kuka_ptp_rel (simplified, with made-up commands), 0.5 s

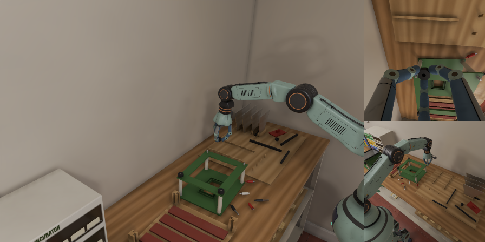R joints 3 54 48 4 69 -158, 689 -26 1003, 8 6 -100, -89 46 -4, 21, tips 0 -19 146, 16 9 146, -17 9 146. Torso joints 311. Base. Camera 65 1156 1739, 53 -73 -44, -80 -60 2

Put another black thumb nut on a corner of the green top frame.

PTP_REL {A1 -4.33, A2 9.15, A3 -16.11, A4 -0.44, A5 6.74, A6 -3.12}
GRIP(6.7)
